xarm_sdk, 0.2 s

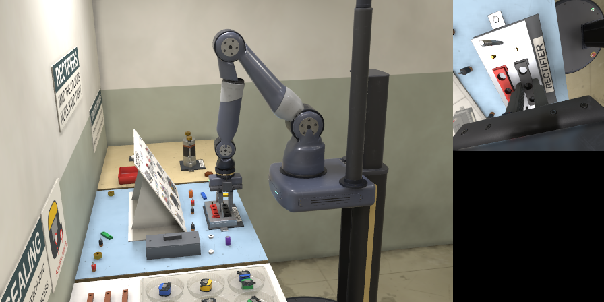R 334 -15 41, 1 0 -100, -100 0 -1, 19. Base. Camera 562 1568 771, -14 -94 -31, -99 15 -2
arm.set_servo_cartesian([334.1, -15.0, 40.9, -179.6, 0.0, -90.2])
arm.set_gripper_position(148)
base.move(0.0, 0.0, 0.0)

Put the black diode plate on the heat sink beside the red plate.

arm.set_servo_cartesian([333.3, -14.7, 40.5, -179.6, 0.0, -90.2])
arm.set_gripper_position(264)
base.move(-0.1, 0.1, 0.0)
